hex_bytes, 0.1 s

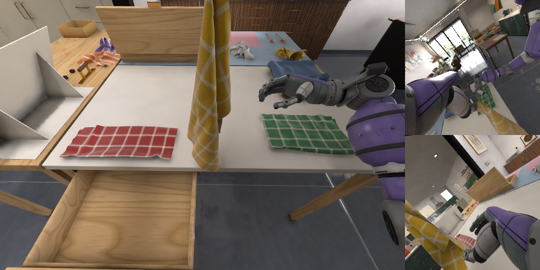R 181 255 342, -89 22 -40, -41 0 91, 43, tips 15 18 124, 21 76 125, 4 76 125, -12 77 121. L 13 -8 302, 13 99 -1, -99 13 -6, 0, tips 16 -43 122, 22 -56 126, 4 -54 124, -13 -51 122. Base. Head 0 50. Camera 1252, 0 77 64, 100 0 0

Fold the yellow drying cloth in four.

7F88058018517EC7DD8EE800800800800800800800800800800800800816801809800800800FFF800800800800800800800800800800800800800800800800800
